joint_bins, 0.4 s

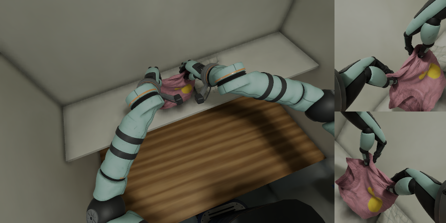R joints 83 14 -47 77 55 -88 83, 580 112 523, 34 20 -92, 90 22 38, 2, tips 12 47 101, 16 61 105, 3 62 105. L joints 60 55 -28 101 73 -82 63, 589 207 534, 37 -17 -91, -91 14 -39, 0, tips 14 -33 105, 18 -45 106, 6 -46 105. Torso joints 449. Base. Camera 182 242 1003, 52 -6 -85, -28 -95 -11

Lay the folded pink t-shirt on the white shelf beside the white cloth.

122 128 129 141 142 108 137 0 128 128 128 128 128 128 128 128 128 124 134 124 140 143 114 139 0 128 128 128 128 128 128 128 128 128 127 128 128 128
